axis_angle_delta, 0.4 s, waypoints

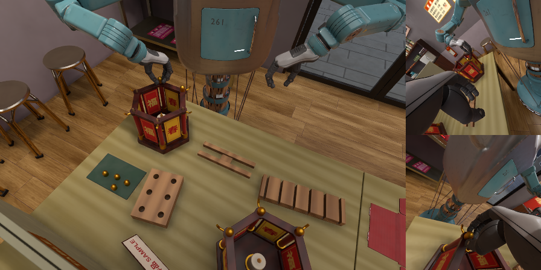R 271 -253 984, 0 0 -100, -46 89 0, 10, tips 14 35 124, 24 65 125, 6 57 124. L 360 141 1033, 0 0 -100, 2 100 0, 30, tips 15 -25 125, 24 -69 125, 7 -69 125. Base. Camera 907 -156 1500, -60 6 -80, 7 100 3

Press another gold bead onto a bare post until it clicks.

right position: 1.2 -0.5 3.0; gripper: 2.8; thumb: 0.1 -0.9 0.0; index: 0.0 0.6 0.0; middle: 0.0 1.1 0.1
left position: 0.1 -0.1 0.0; gripper: 3.0; thumb: 0.0 0.0 0.0; index: 0.0 -0.1 0.0; middle: 0.0 -0.1 0.0
base: 0.0 0.0 0.0
